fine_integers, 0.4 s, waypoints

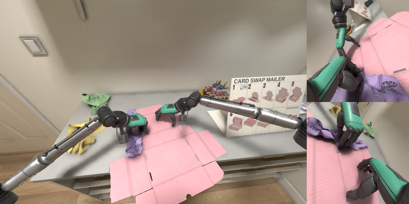R 510 -123 17, 1 0 -100, 52 85 0, 79, tips 20 0 125, 21 94 125, 5 94 124, -12 94 122, -27 95 107. L 447 13 25, 5 -7 -100, -45 89 -9, 0, tips 16 -40 122, 22 -56 127, 3 -49 126, -13 -49 123, -28 -49 109. Base. Head -6 33. Camera 147 -10 489, 75 -8 -66, -10 -99 1
50977,-12288,1652,8437,30163,16,7893,2035,-3,12457,2118,9409,12503,543,9372,12431,-1238,9391,12187,-2746,9491,10705,44697,1291,2468,-7196,30229,-1267,0,1604,-3962,12158,2218,-5563,12716,261,-4925,12622,-1308,-4901,12265,-2794,-4914,10935,0,0,0,-1017,5789

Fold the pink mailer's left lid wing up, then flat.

50956,-12831,-102,8451,30203,-38,7645,1460,146,12478,2035,9332,12527,371,9259,12542,-1236,9407,12186,-2737,9480,10703,44583,2335,1838,-7222,30347,-924,0,2050,-6986,10468,1837,-2427,11211,568,-3496,11830,-1268,-4811,12184,-2786,-4909,10935,2,-9,-3,-993,5791
